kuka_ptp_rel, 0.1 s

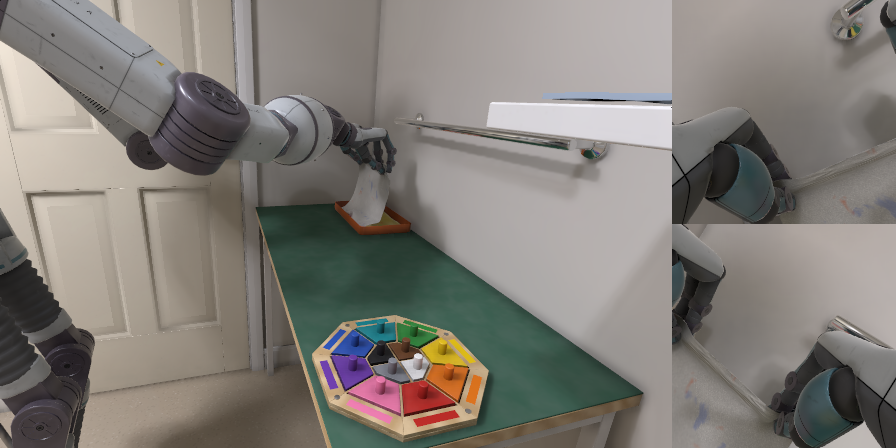R joints 60 13 -63 70 -10 -42 65, 917 83 940, 53 10 -84, 83 15 54, 0, tips 19 50 153, 35 57 153, 6 64 156. L joints 40 13 -8 75 7 -35 10, 937 269 939, 54 0 -84, -84 -2 -54, 0, tips 21 -49 153, 27 -67 156, 6 -57 152. Torso joints 559. Base. Camera 355 -900 1128, 37 87 -31, 92 -38 3

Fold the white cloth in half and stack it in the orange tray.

R: PTP_REL {A1 0.36, A2 0.01, A3 -0.58, A4 -0.46, A5 -0.48, A6 0.34, A7 0.93}
L: PTP_REL {A1 0.15, A2 -0.29, A3 0.17, A4 -0.40, A5 -0.67, A6 0.60, A7 0.12}
